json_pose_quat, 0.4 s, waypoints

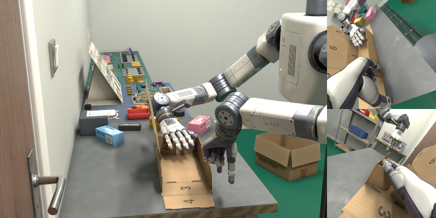R 454 -76 5, -24 35 -90, -10 92 38, 29, tips 55 104 74, 27 144 97, 4 153 102, -17 144 97, -40 121 87. L 386 245 73, -1 12 -99, -14 98 12, 49, tips 15 -3 125, 15 -91 125, 6 -43 74, -10 -40 66, -21 -39 60. Base. Camera 644 1303 582, -8 -95 -28, -100 9 -2
{"right": {"position": [0.454, -0.076, 0.005], "rotation": [0.111, 0.074, -0.973, -0.188], "gripper": 0.029, "thumb": [0.055, 0.104, 0.074], "index": [0.027, 0.144, 0.097], "middle": [0.004, 0.153, 0.102], "ring": [-0.017, 0.144, 0.097], "little": [-0.040, 0.121, 0.087]}, "left": {"position": [0.386, 0.245, 0.073], "rotation": [0.001, 0.071, -0.996, -0.059], "gripper": 0.049, "thumb": [0.015, -0.003, 0.125], "index": [0.015, -0.091, 0.125], "middle": [0.006, -0.043, 0.074], "ring": [-0.010, -0.040, 0.066], "little": [-0.021, -0.039, 0.060]}, "base": [0.000, 0.000, 0.000]}

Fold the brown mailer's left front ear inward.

{"right": {"position": [0.453, -0.077, -0.007], "rotation": [0.120, 0.072, -0.973, -0.182], "gripper": 0.031, "thumb": [0.055, 0.103, 0.076], "little": [-0.040, 0.121, 0.086]}, "left": {"position": [0.449, 0.209, 0.063], "rotation": [0.003, 0.072, -0.996, -0.061], "index": [0.015, -0.090, 0.125], "middle": [0.006, -0.044, 0.074], "ring": [-0.010, -0.040, 0.065], "little": [-0.021, -0.039, 0.059]}}
